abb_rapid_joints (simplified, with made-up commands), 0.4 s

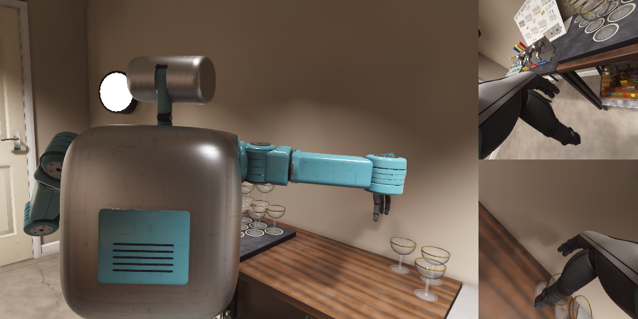R joints 100 107 -96 87 76 -52 23, 344 -711 192, -1 0 -100, 79 -62 -1, 96, tips 15 -9 124, 21 103 125, 4 103 125. L joints 39 35 -68 142 8 -107 74, 347 115 91, 0 0 -100, -100 0 0, 88, tips 15 5 124, 21 -98 125, 4 -98 125. Torso joints 312. Base. Camera -766 -152 555, 99 -4 -16, -4 -100 4
T_ROB_R: MoveAbsJ [100.1,107.1,-96.3,87.0,75.7,-52.2,23.0], v10, fine, tool0;
T_ROB_R: g_MoveTo 96.0;
T_ROB_R: Set_thumb [15.0,-9.4,123.6];
T_ROB_R: Set_index [21.0,102.8,125.2];
T_ROB_R: Set_middle [4.2,103.2,125.4];
T_ROB_L: MoveAbsJ [39.1,35.2,-67.6,141.9,8.5,-107.1,74.2], v10, fine, tool0;
T_ROB_L: g_MoveTo 88.0;
T_ROB_L: Set_thumb [15.2,4.8,124.3];
T_ROB_L: Set_index [21.1,-98.2,125.3];
T_ROB_L: Set_middle [4.2,-98.3,125.2];
Set_torso [312.3];
Set_base [0.0,0.0,0.0];

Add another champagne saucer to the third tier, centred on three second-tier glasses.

T_ROB_R: MoveAbsJ [97.9,103.6,-106.3,70.5,85.1,-39.5,16.4], v300, fine, tool0;
T_ROB_R: Set_thumb [14.9,-9.5,124.5];
T_ROB_R: Set_index [20.7,102.6,125.6];
T_ROB_R: Set_middle [4.3,103.0,125.3];
T_ROB_L: Set_thumb [15.4,5.0,124.3];
T_ROB_L: Set_index [21.0,-98.3,124.8];
T_ROB_L: Set_middle [4.2,-98.5,125.2];
